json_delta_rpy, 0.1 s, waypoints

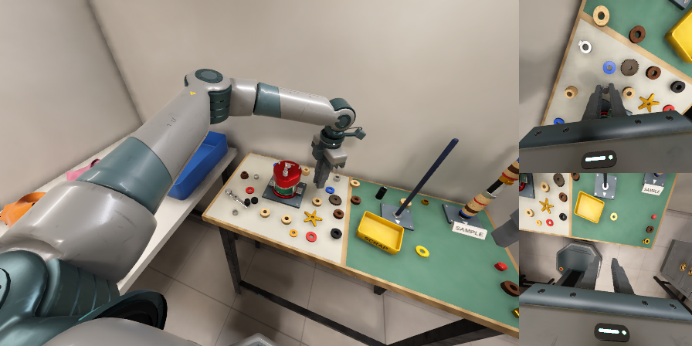R 435 -247 1047, 0 0 -100, 8 -100 0, 29. L 672 66 818, 0 0 -100, -77 -64 0, 18. Base. Camera 131 36 1321, 66 33 -68, 44 -90 0

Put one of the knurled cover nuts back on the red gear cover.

{"right": {"position": {"x": -0.1, "y": 0.4, "z": 0.1}, "rotation": {"roll": -0.3, "pitch": -0.1, "yaw": 0.0}}, "left": {"position": {"x": -1.7, "y": 2.4, "z": 42.9}, "rotation": {"roll": 0.1, "pitch": -0.1, "yaw": 37.3}, "grip": 0.00}, "base": {"forward": -0.2, "left": -0.6, "turn_left": 0.0}}
